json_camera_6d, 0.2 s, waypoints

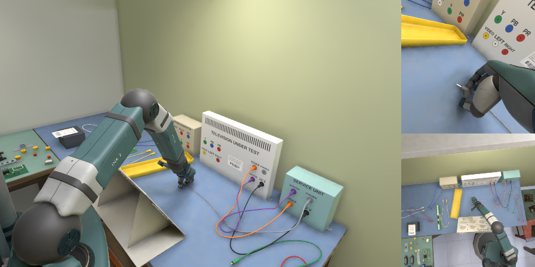R -72 239 1171, -18 84 51, 58 -33 74, 1, tips 18 34 106, 19 56 108, 6 44 70. Base. Camera 720, 5 -90 -43
{"arm": {"position": [-0.072, 0.239, 1.171], "rotation": [-0.794, -0.429, 0.431, 0.582, -0.327, 0.745], "gripper": 0.001, "thumb": [0.018, 0.034, 0.106], "index": [0.019, 0.056, 0.108], "middle": [0.006, 0.044, 0.070]}, "base": [0.000, 0.000, 0.000]}

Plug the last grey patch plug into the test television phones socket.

{"arm": {"position": [-0.071, 0.237, 1.174], "rotation": [-0.608, -0.634, 0.477, 0.747, -0.253, 0.615], "gripper": 0.000, "thumb": [0.018, 0.035, 0.105], "index": [0.019, 0.054, 0.107], "middle": [0.006, 0.043, 0.071]}, "base": [0.000, 0.000, 0.000]}
